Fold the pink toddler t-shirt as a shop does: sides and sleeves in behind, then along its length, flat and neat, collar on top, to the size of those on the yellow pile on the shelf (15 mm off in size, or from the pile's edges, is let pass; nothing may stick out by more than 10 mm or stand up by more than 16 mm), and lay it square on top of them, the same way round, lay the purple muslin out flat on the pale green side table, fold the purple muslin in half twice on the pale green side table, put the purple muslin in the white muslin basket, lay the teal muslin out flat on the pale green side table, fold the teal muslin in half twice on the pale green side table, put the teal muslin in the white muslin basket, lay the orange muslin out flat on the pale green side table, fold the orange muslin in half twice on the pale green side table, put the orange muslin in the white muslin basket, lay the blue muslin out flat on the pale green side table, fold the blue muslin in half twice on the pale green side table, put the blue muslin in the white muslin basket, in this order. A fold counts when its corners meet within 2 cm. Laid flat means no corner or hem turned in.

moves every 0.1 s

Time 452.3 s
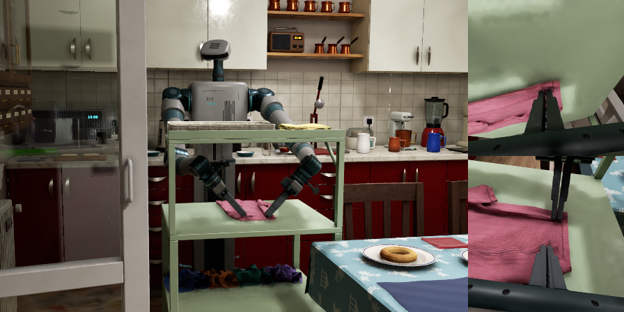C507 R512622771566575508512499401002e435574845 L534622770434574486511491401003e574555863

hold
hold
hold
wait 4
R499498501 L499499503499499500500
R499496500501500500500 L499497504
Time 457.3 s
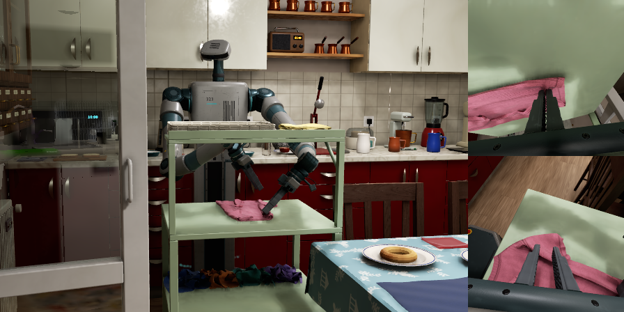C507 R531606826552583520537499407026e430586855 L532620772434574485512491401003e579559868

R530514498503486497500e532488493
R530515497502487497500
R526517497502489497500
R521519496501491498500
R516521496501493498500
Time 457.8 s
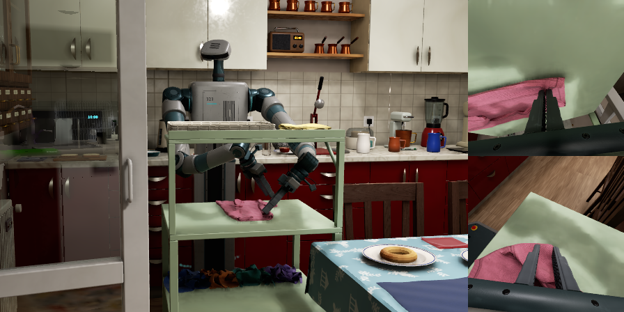C507 R542613825550580532552501415026e441582853 L532620772434574485512491401003e579559868

R514522496501494497500
R509523498
R505524499
R501518501
R499510501
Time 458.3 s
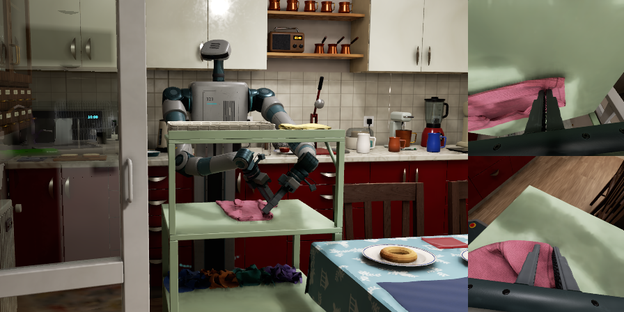C507 R545622824551579535556500417026e445581854 L532620772434574485512491401003e579559868

R499503501
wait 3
R499500500
hold
R499501500
R499501500
hold
R499501500
hold
hold
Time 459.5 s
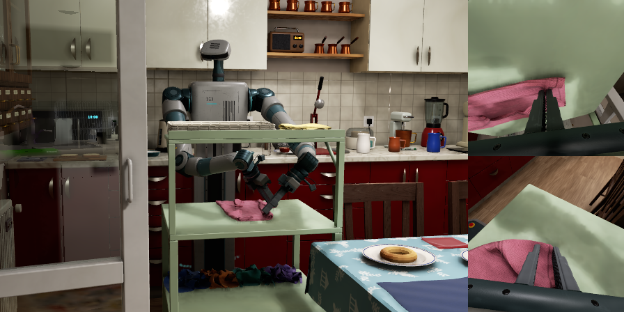C507 R545623824551579534556500417026e445582854 L532619773434574485512491401003e579559868

R499501500500501500492
hold
hold
R498501501500500501492
hold
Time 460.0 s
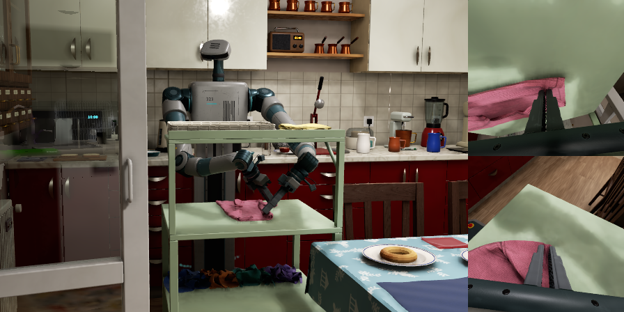C507 R545623823552579534555500417011e445582854 L532619772434574485512491401003e579559868

R498501502500500501496
hold
R499501501500500500497
R499501501
hold
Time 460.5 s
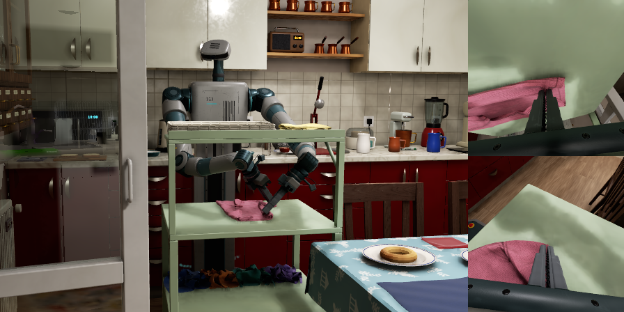C507 R545623823551579534555500417003e445582854 L532619772434574485512491401003e579559868

hold
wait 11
R494492503498498504500 L498498502
R489482504495496507500e502491493 L497496501
R486473505493494509500e502487489 L496495501
R485470505493493510500 L495495501
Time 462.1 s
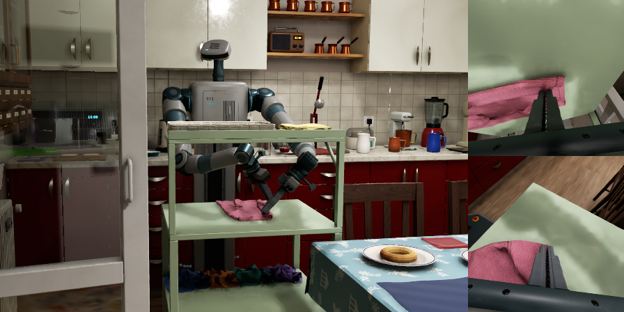C507 R542618824545584532559500419003e444580852 L531619772434574485512491401003e579559868

R484476504494490510500 L495496501
R484482503494487511500 L495497501
R484487502494484511500e509472480 L496497501
R485489502494483511500e508468478 L496497501
R485490501495483511500e506464476 L496497501
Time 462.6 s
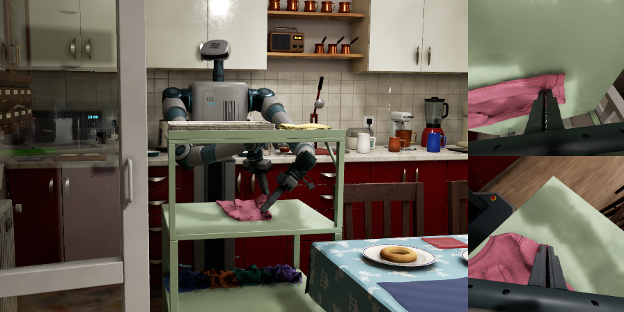C507 R536611825525592531573503431003e446571846 L530618772434574485512491401003e579559867

R484490501495483511500e506462477 L496497501
R484490501495484511500e506462479 L496497501
R484490502495483511500e507462481 L496497501
R484490502495483511500e509463483 L496498501
R484491502495483511500e510464485 L496498501
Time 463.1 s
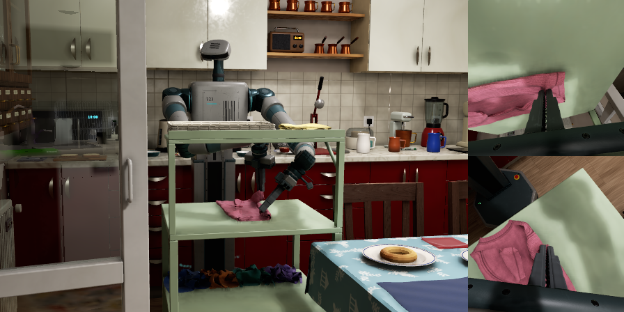C507 R530608825504596527586511450003e448556837 L528618772434574485512491401003e578559867

R484494501495482510500e509466487 L495498501
R484498500496482509500e508468489 L495498501
R484500500497481507500e509471490 L495499501
R484501500498481507500e508472492 L495499500
R484502500498481507500e508475494 L495499500
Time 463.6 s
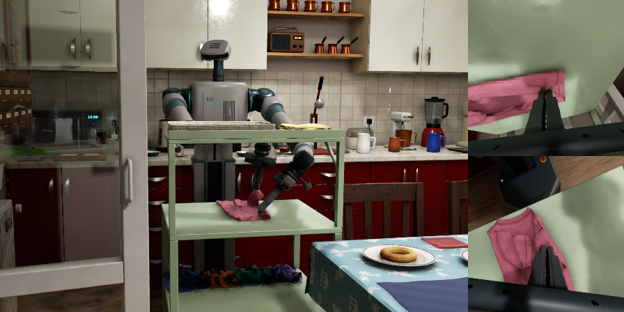C507 R524608825486597521594519472003e451544832 L527618772434574485512491401003e578559867

R484502499498481507500e509475495 L495499500
R484503499498481507500e509480497 L495499501
R484503500498480507500e509480497 L495499501
R484503500498480507500e509482498 L495500501
R484503500498480507500e508485499 L495500500
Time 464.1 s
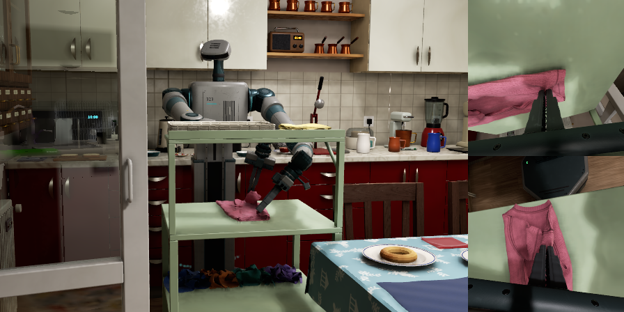C507 R518609825472595512596528498003e453535830 L525618771434574485512491401003e577560867

R484505500499481506500e505492500 L495500500
R484507500500482505500 L494500500
R483510500500482505500 L494501500
R483511499501482504500 L494501500
R483511500501482504500 L494502501
